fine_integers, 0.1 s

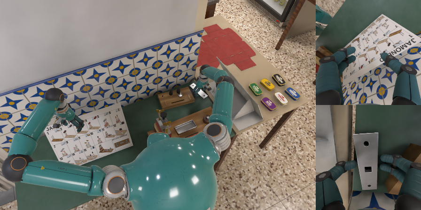R 523 -503 1, 1 2 -100, -22 97 2, 49, tips 0 -34 131, 12 33 132, -12 33 132. L 392 332 342, 0 0 -100, 68 73 0, 59, tips 0 39 145, 12 -38 147, -12 -38 147. Base. Camera -306 183 1336, 53 -23 -82, -41 -91 -1
52289,-50316,135,-3500,31096,280,4948,0,-3371,13058,1152,3301,13194,-1152,3272,13241,39162,33229,34242,-11480,-29240,25,5938,0,3855,14527,1151,-3763,14656,-1151,-3823,14669,0,0,0

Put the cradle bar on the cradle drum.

52203,-50303,-183,-3514,31127,298,4116,0,-2921,12939,1152,2857,13027,-1152,2906,13070,39217,33174,34222,-11477,-29230,21,5956,0,3928,14526,1151,-3817,14659,-1151,-3864,14664,5,4,2
